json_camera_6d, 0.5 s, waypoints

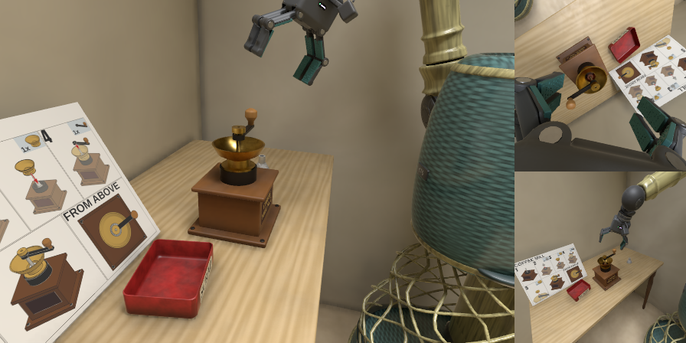R 38 -188 571, -47 83 30, -76 -21 -62, 112. Camera 388, 3 -92 -39
{"arm": {"position": [0.038, -0.188, 0.571], "rotation": [0.449, 0.517, -0.729, -0.758, -0.211, -0.617], "gripper": 0.112}}

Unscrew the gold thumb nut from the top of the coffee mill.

{"arm": {"position": [0.039, -0.189, 0.571], "rotation": [0.422, 0.514, -0.747, -0.779, -0.216, -0.589], "gripper": 0.112}}
